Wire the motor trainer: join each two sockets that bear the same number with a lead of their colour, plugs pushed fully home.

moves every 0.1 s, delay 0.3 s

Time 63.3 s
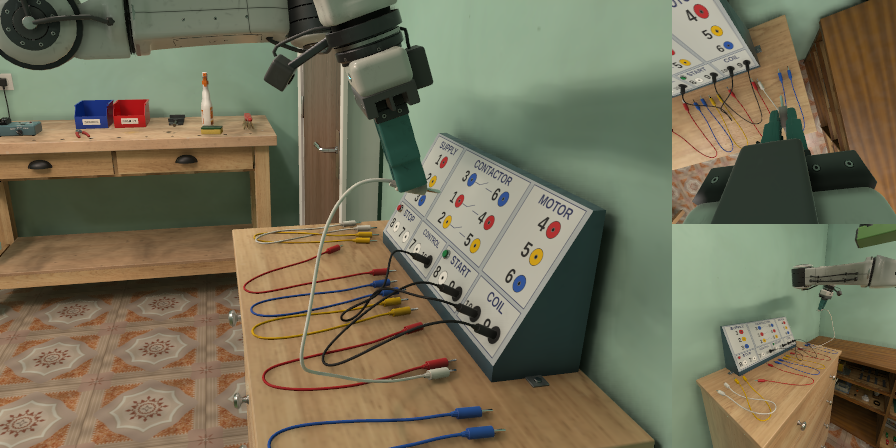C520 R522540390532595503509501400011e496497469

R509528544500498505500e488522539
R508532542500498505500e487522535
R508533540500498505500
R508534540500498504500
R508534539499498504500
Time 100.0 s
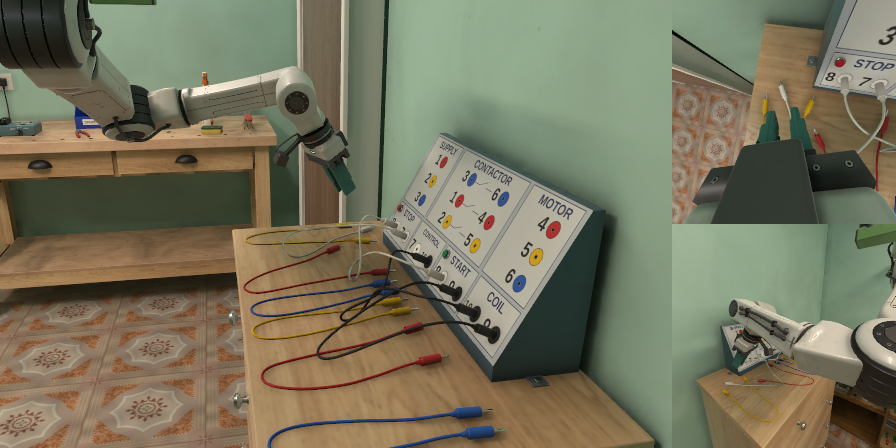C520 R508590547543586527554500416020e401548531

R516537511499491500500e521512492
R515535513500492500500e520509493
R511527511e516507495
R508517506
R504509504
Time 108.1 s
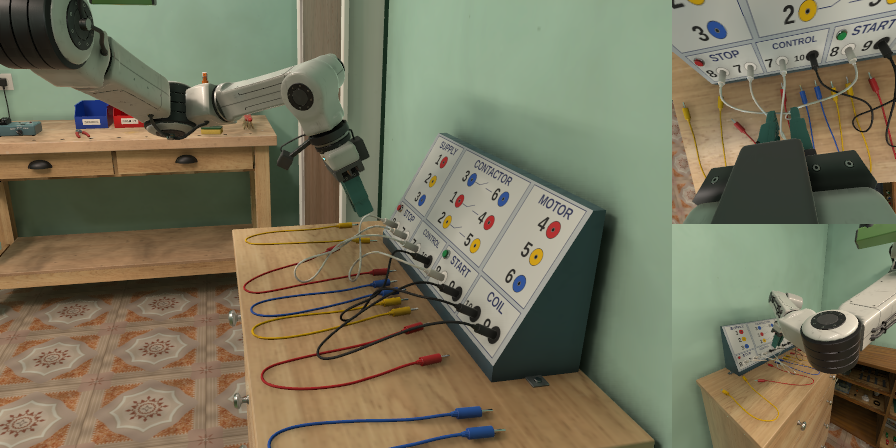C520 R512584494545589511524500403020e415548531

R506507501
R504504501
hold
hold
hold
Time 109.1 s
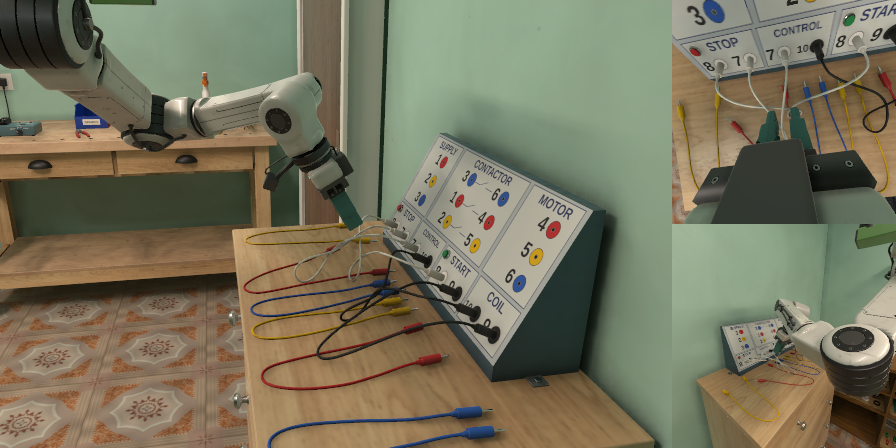C520 R511591496549586512524500403020e411552529

R515533516e507508495
R515530507
R512521502500500500507
R509511490
R507504478
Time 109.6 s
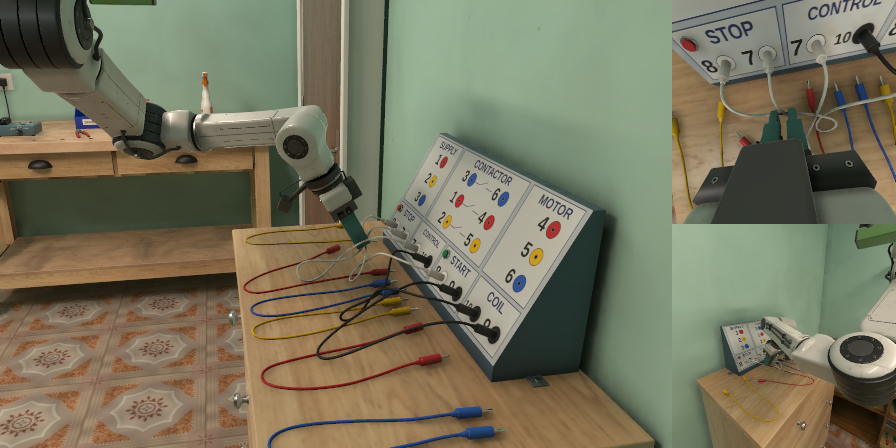C520 R516606508549587510521500402013e408555527

R506501472
R506502473
R507506483
R507510494
R505508500
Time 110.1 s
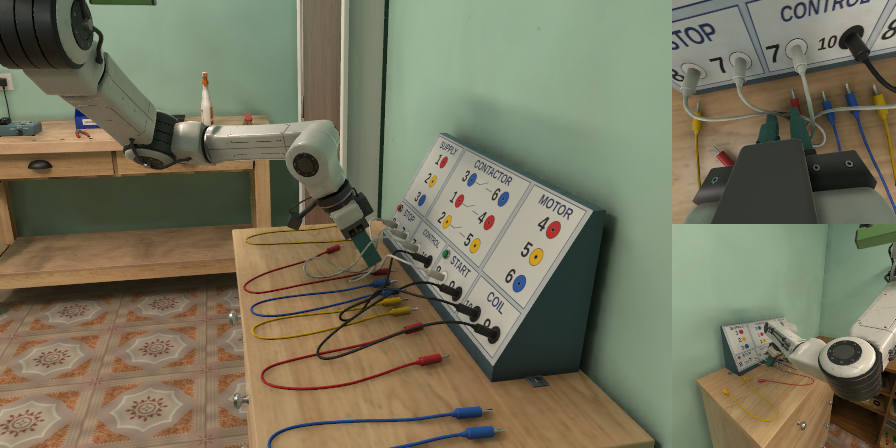C520 R521611500549587510521500402020e414559524

R503505501
hold
hold
R500502500500500500490
R500502500500500500490
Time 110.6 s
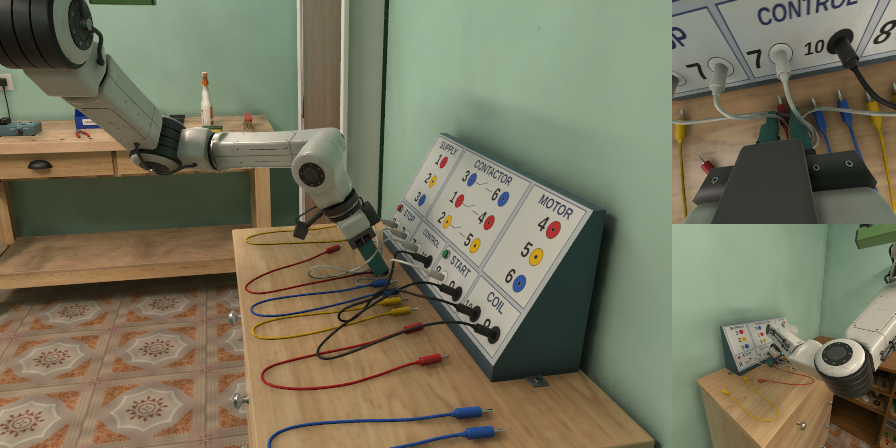C520 R524614498549587510521500402019e418561522

R500502500500500501490
hold
R500502499500500500493
R500502499500500500494
R500502499500500501494
R500502499500500501494
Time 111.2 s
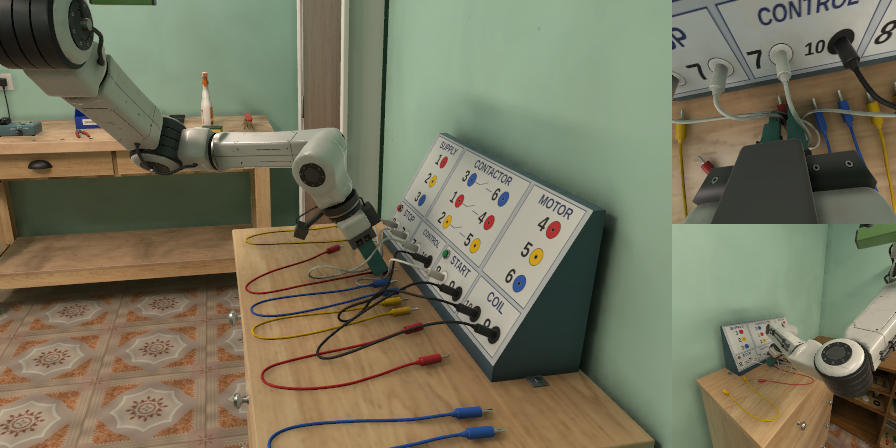C520 R524614498549587511522500402013e418561522

hold
hold
R500502499499500500510
hold
hold
hold
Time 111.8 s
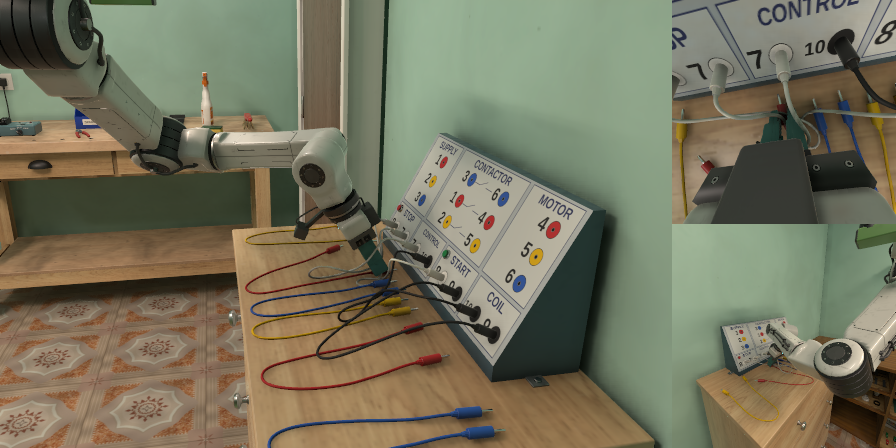C520 R524614498549587511522500402012e418561522

hold
hold
hold
hold
hold
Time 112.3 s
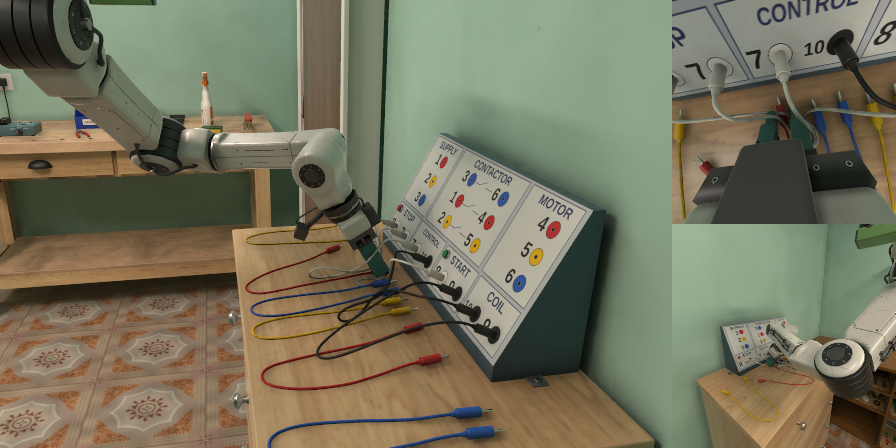C520 R524614497549586511522500402021e418561522

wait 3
R495501500499501508500e511489505
R491499500497501515500
R490498500497501518500
R490497500497500517500
R494497500498500511500
hold
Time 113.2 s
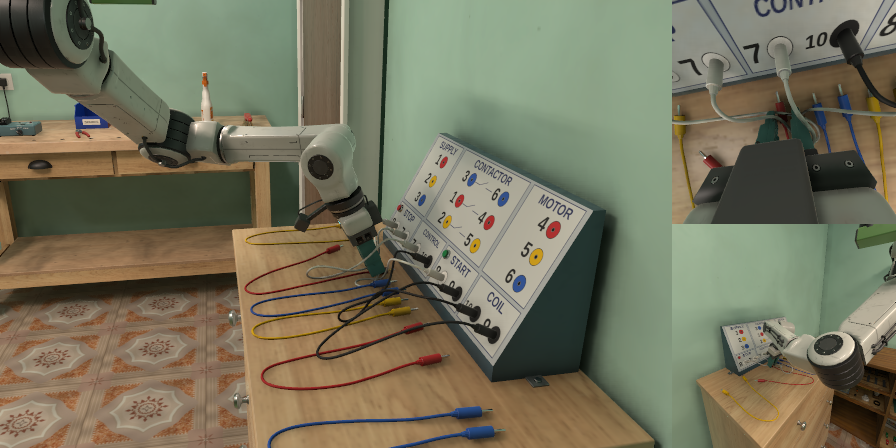C520 R521614497537593508521500402022e422558524

hold
R500500500500500500490
R500500500500500500490
R500500499500500500490
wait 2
R500500500500500500493
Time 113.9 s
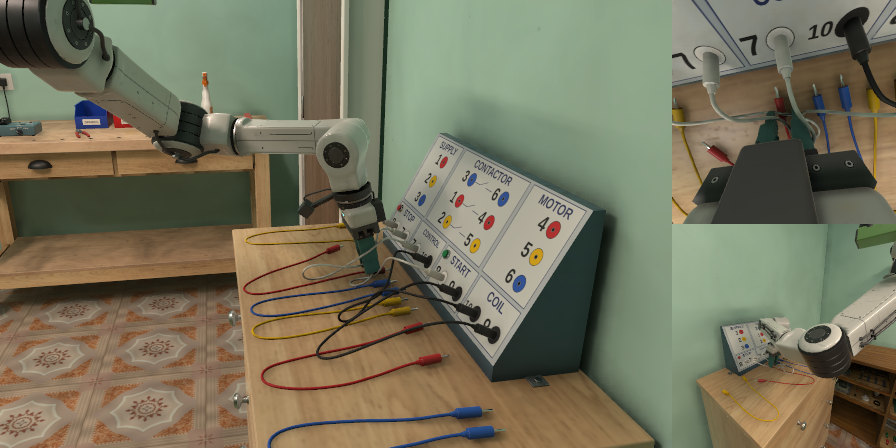C520 R519613497524597505521500402022e428554525

R500500500500500500494
hold
hold
hold
hold
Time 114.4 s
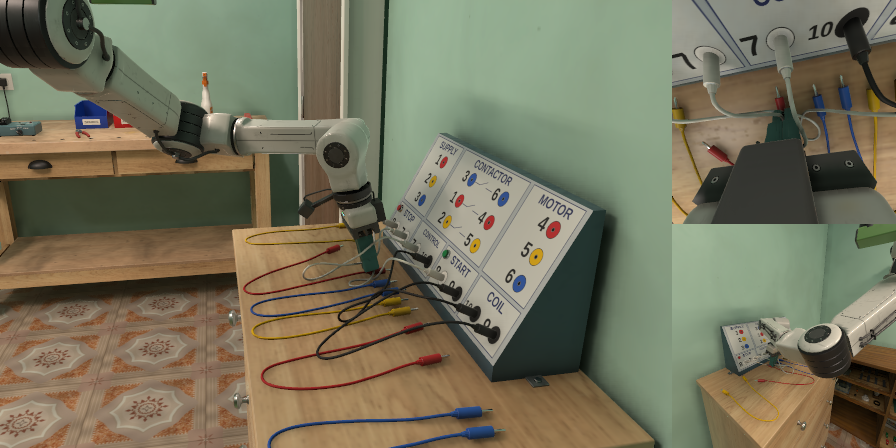C520 R519613497524597505521500402004e428554524

hold
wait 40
R500500500500500500516
hold
hold
hold
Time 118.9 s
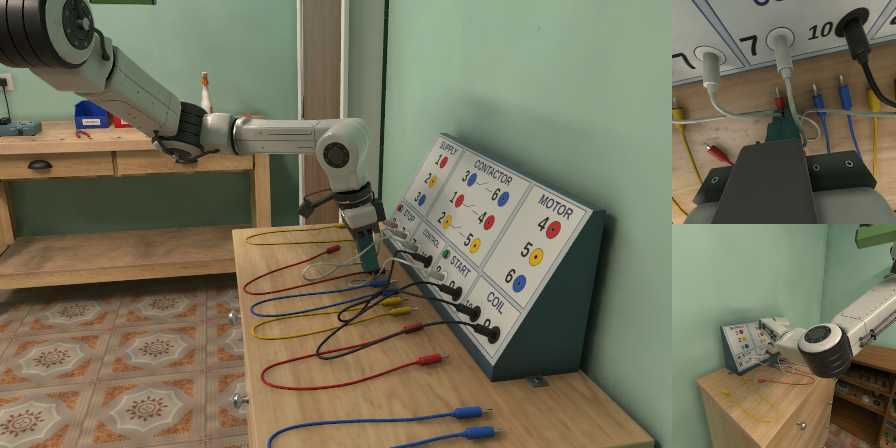C520 R519613497524597505521500402004e428554524

hold
hold
R498495499500500499500
R496486499500500497500
R493475499501500494500
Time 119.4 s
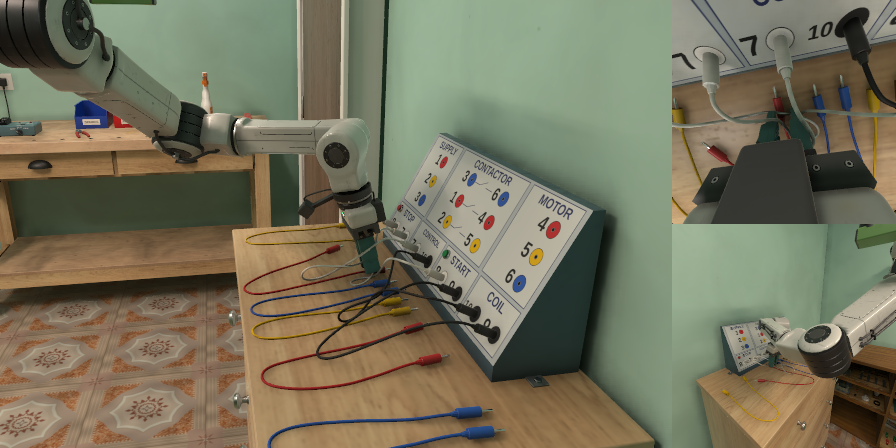C520 R519613497524597505521500402020e428554524

R489466498502501490500
R484462496503500488500e471494510
R480462495503500487500e468493509
R481469495502500489500
R485478497501500493500
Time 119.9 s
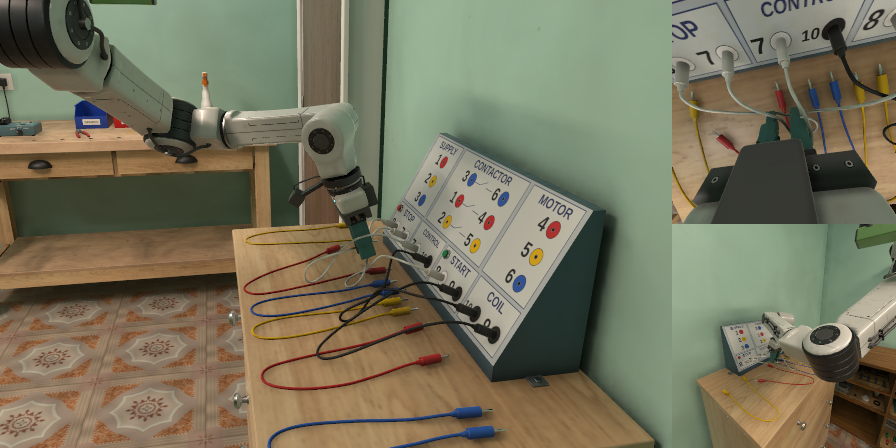C520 R516601496535593507521500402020e418552528

R491487498500500497500
R495493499500500499500
R497496499500500499500
R498498499
hold
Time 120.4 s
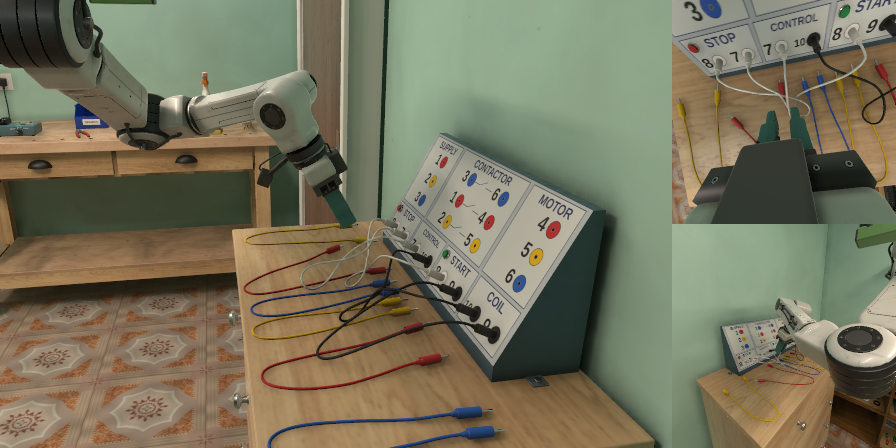C520 R508589495548587510521500402020e409551529

hold
hold
R496506506500498500493
R492514513500496500500
R492524518500495500500
R496531519500495500500
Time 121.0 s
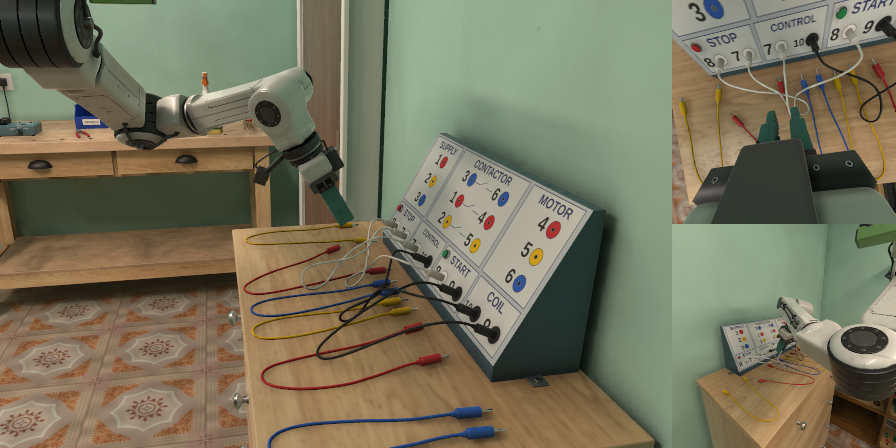C520 R507588494549587510521500402020e408551529

R504534515500496500500e493512493
R511534510e503510494
R513528506
R512520503500500500507
R516510495
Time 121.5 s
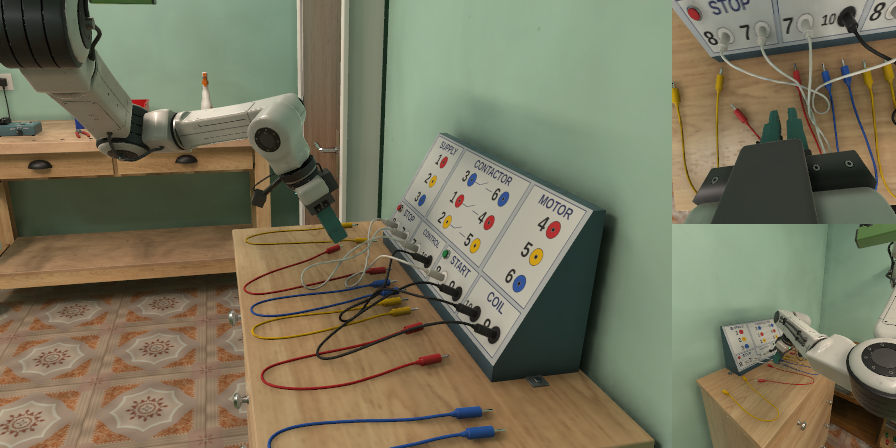C520 R505601503548587514529500404013e401556526

R521503487
R524500484
R523501486
R517506491
R510510497
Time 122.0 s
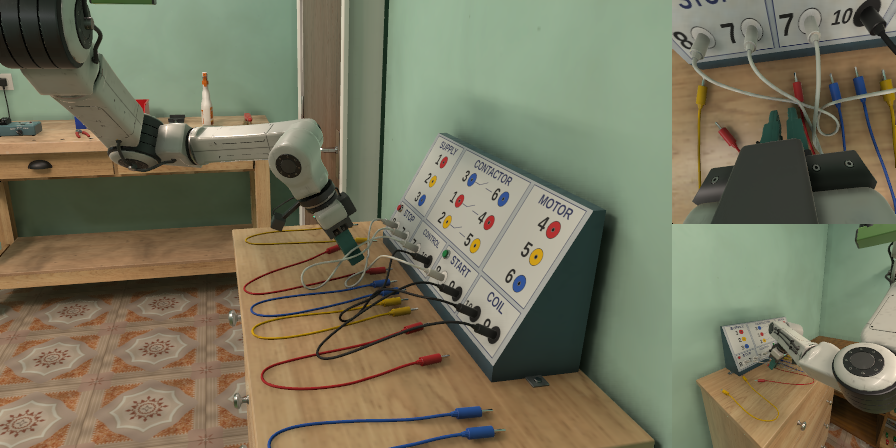C520 R515611501548587514529500404019e412561523

R505508501
R503504501
R501501500
hold
R499500500500500500480
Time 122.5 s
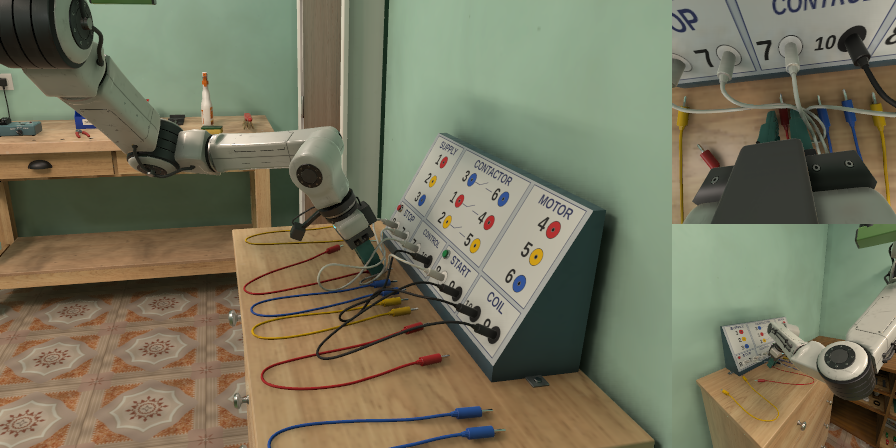C520 R522614499547587514529500404020e417562521

hold
hold
hold
hold
hold
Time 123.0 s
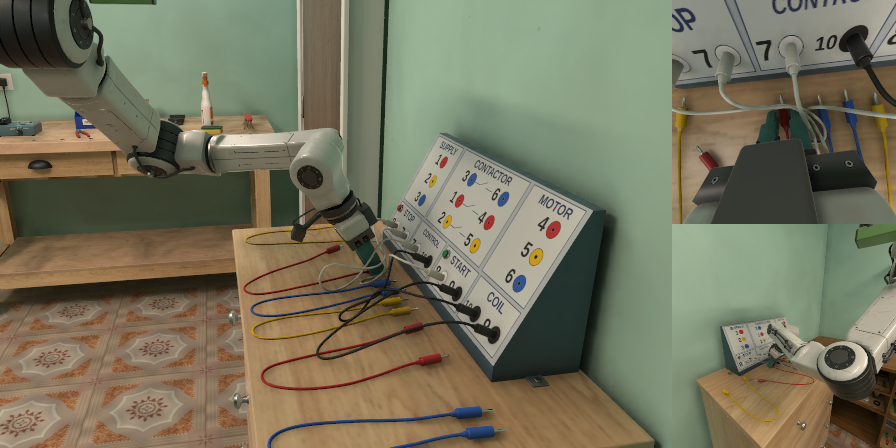C520 R522614499548587514529500404020e417563521

hold
hold
R494497503501499500500
R487494508501496500500
R481495512500491500500e483500502
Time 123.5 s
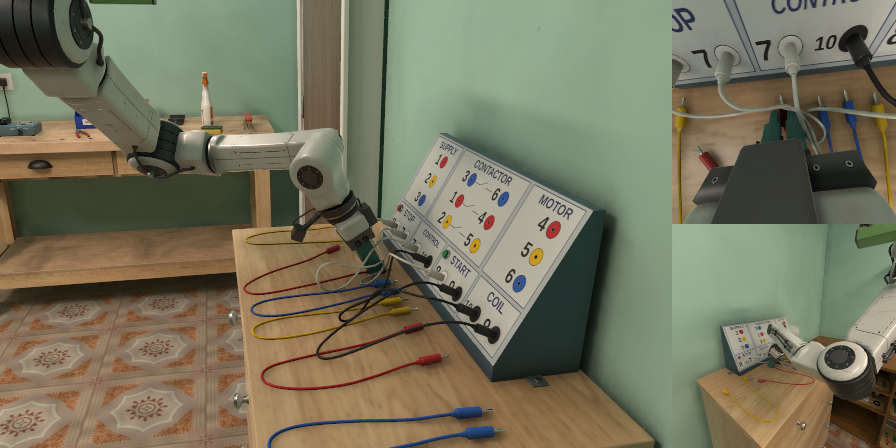C520 R522614499548587514529500404011e417563521

R478498515500486500500e481504499
R476499516500483500500e480507496
R475499516500482500500e481508495
R476500514500486500500
R480502511501492500500
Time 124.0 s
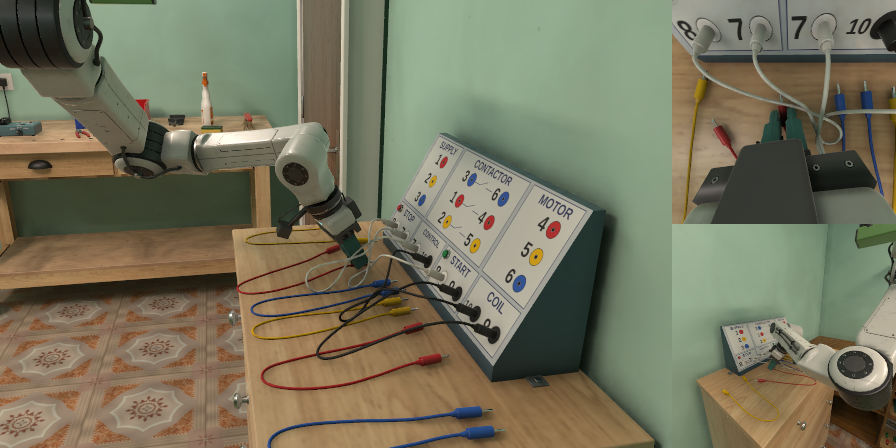C520 R513613504545587522544500410011e410563521

R486503508500496500500
R493504504500499500510
R497503502500500501509
hold
R500499500500500500500
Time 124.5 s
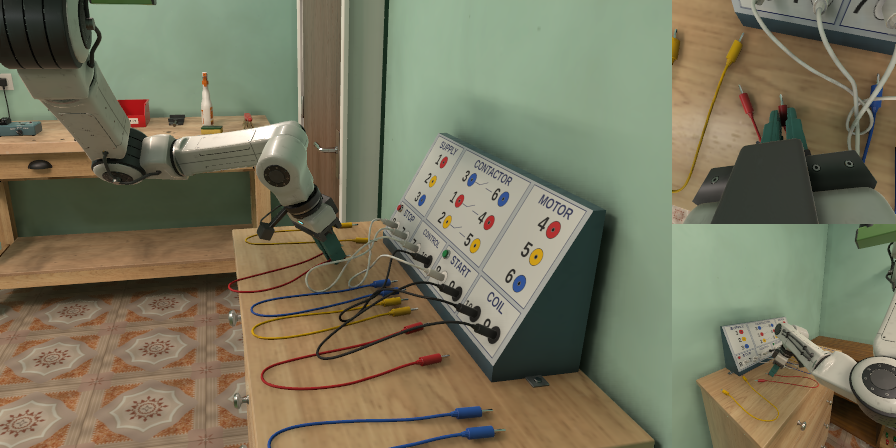C520 R503614510541586530559500419011e400566519

hold
hold
hold
hold
R495490497
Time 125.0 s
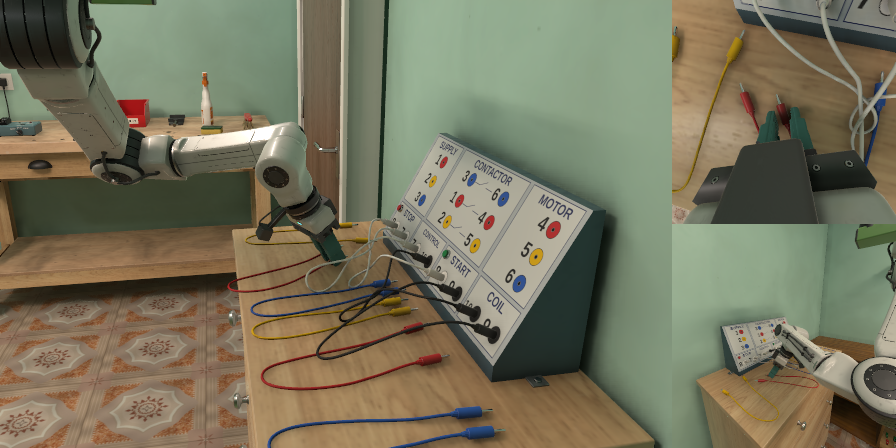C520 R503614510540586530559500419020e400566519

R490479492
R489468484500503500500
R491462475500506500500
R498462466500509500500e517489509
R506466460500511500500e529490508
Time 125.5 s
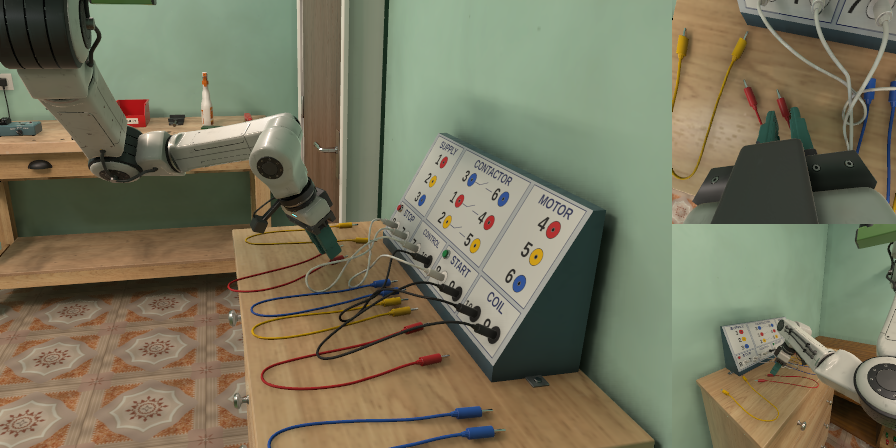C520 R500608508541586530559500419020e399565520

R512470457500512500500e537492505
R514474458500511500500e541494501
R519484465500509500500e540496498
R523495475500506500500
R519503488
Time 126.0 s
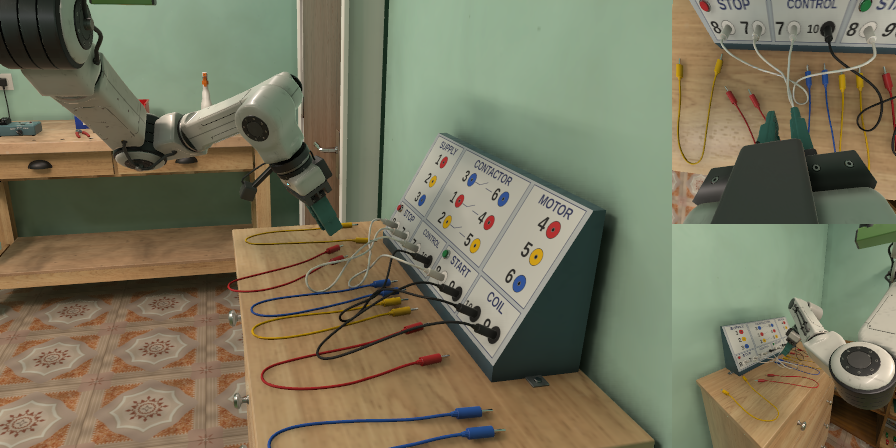C520 R502589488546586522543500410020e409560524

R512507498
R507506502
R504504501
hold
hold
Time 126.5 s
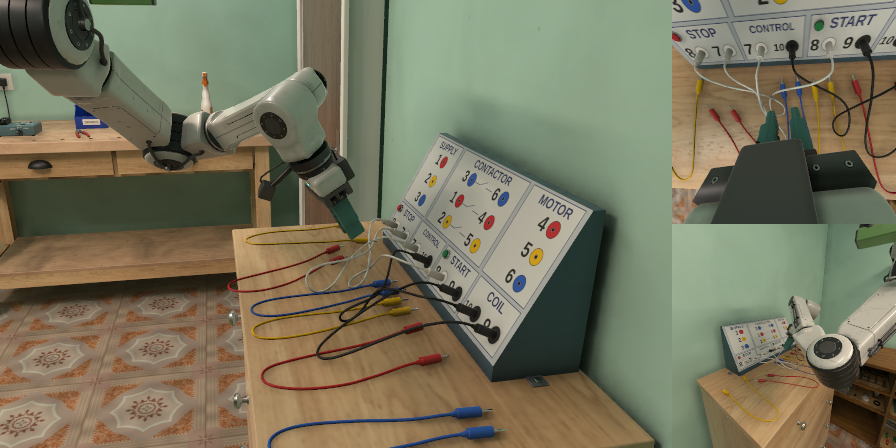C520 R511589480547587519536501407020e424560522

hold
R506511497500500500493
R513525494
R519537496
R522542501499499500500e505512488
R520538503e504509491
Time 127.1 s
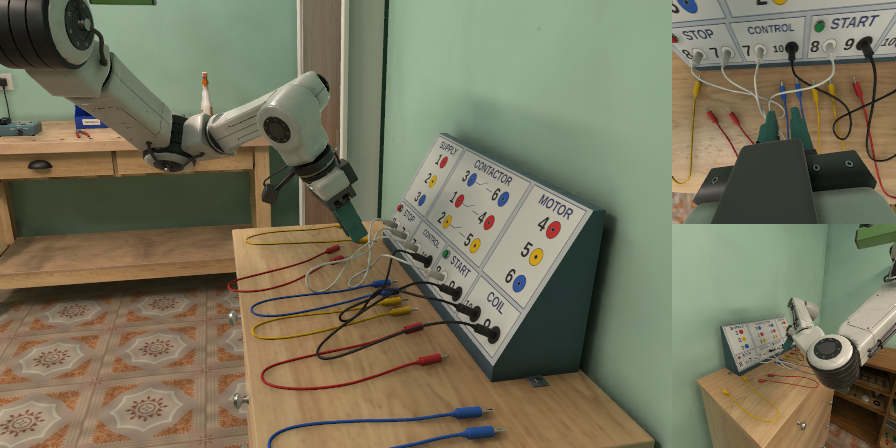C520 R514593479547587518536500407020e425562520

R514527505500500500504
R505514511
R499506515
R499505512
R502507505
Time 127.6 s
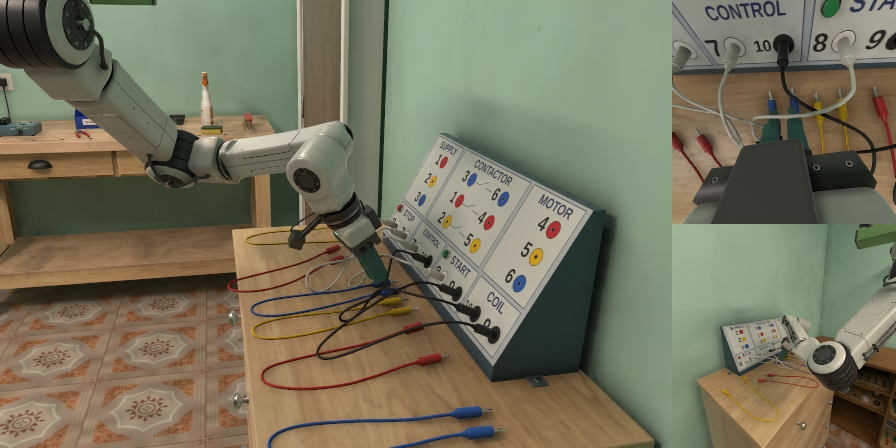C520 R523611480546587518537500407013e426566516

R503506501
R502503501
hold
hold
R500500500500500499480
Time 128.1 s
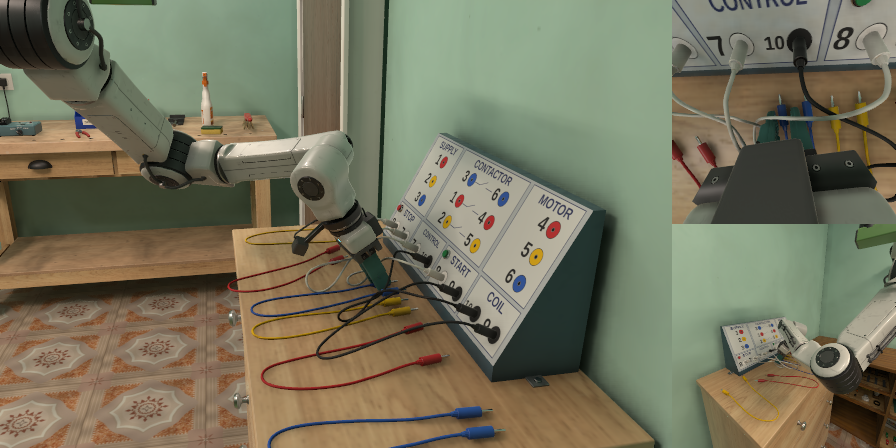C520 R523614484546587518537500407020e424567516

hold
R500500500500500500500
hold
hold
hold
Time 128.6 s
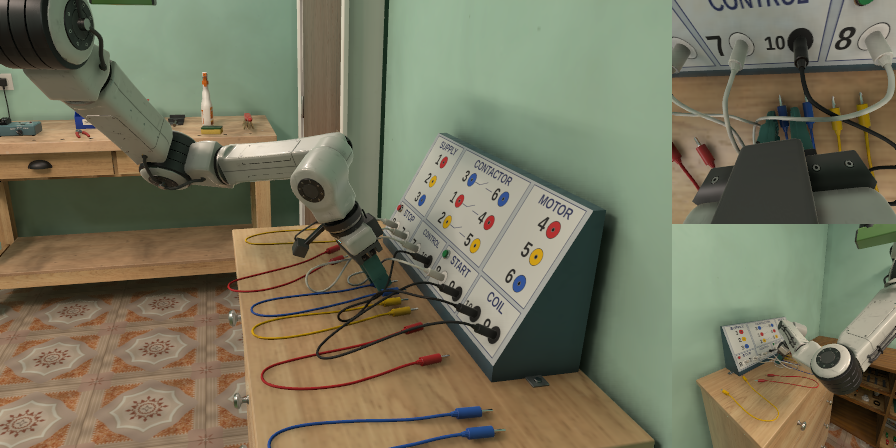C520 R524614485547586518537500407017e424567516

hold
hold
R496494498
R491488494
R485484486
R482482479
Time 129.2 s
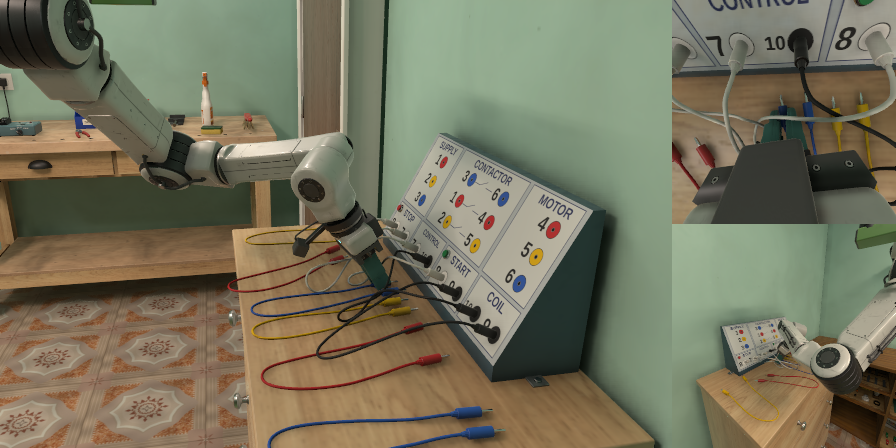C520 R523614484547587518537500407011e424567516

R482469483500500501500e504493505
R486455492499501502500e510484510
R493449501498502505500e518477513
R500449508497503509500e524472513
R506452516497503511500e526468513
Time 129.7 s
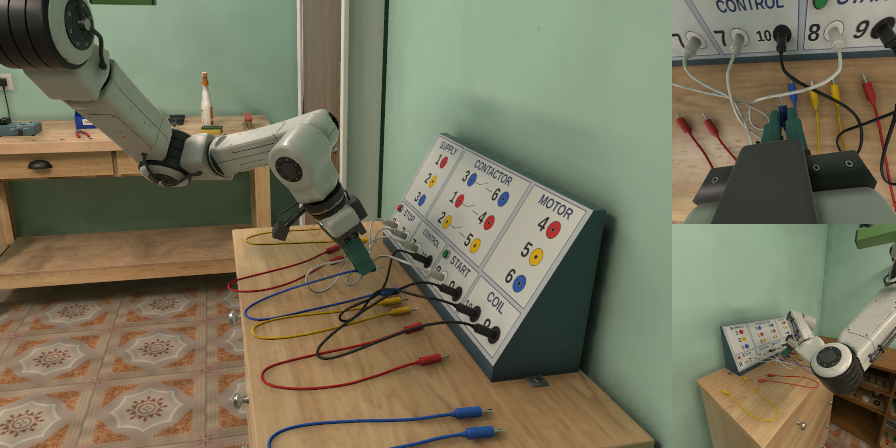C520 R515599477546587518536500407011e425564518

R510457524497504511500e524458517
R515466532496504512500e519453519
R519474539496504513500e516459514
R521484543496504512500e514470507
R522492545497504512500
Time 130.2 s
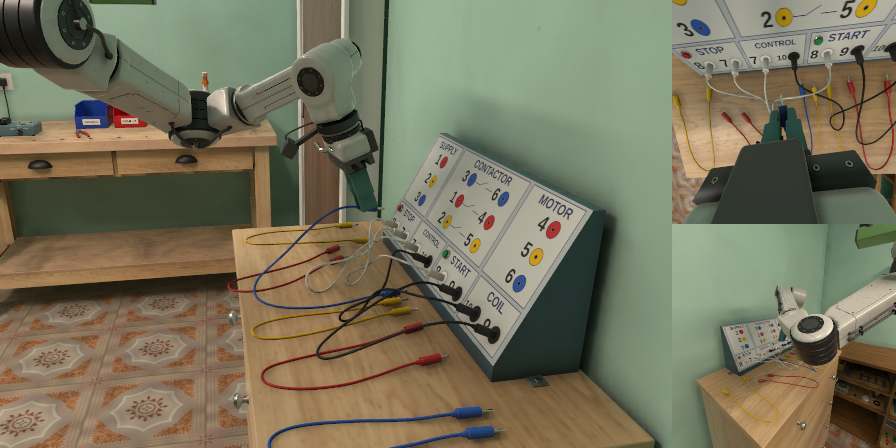C520 R518575487529595510530500405011e437544527

R522497547498504511500
R521502545498503510500
R517515536499502507500
R512526523500501504500
R509525512
